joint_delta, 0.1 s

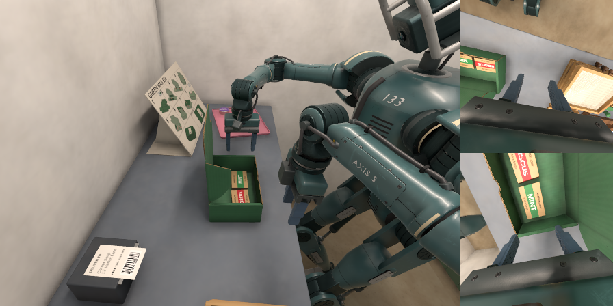R joints 85 34 -84 101 -94 94 -24, 454 -124 127, 0 -1 -100, 100 0 0, 73. L joints 104 63 -89 128 99 -94 65, 364 232 211, 9 0 -100, 1 100 0, 50. Torso joints 345. Base. Camera 505 595 615, -2 -81 -58, -100 1 2

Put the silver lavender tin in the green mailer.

R498611508535504505397508 B500500500
